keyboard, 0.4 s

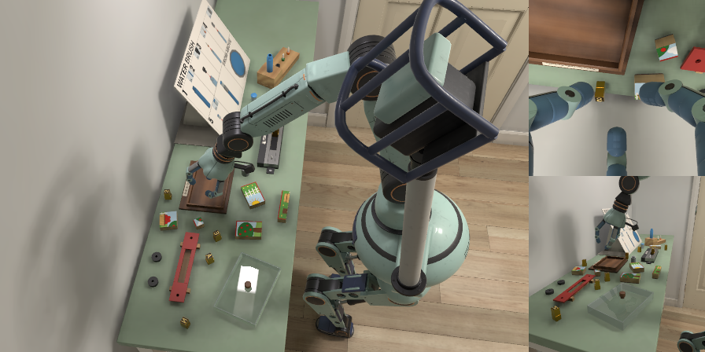R -169 1115 746, -42 91 3, -44 -17 -88, 44, tips 0 -30 146, 26 15 146, -26 15 147. Base. Camera 1243, 0 82 57, 100 0 0

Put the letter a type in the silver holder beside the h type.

> d4 r7 s59 i4 q14 l3
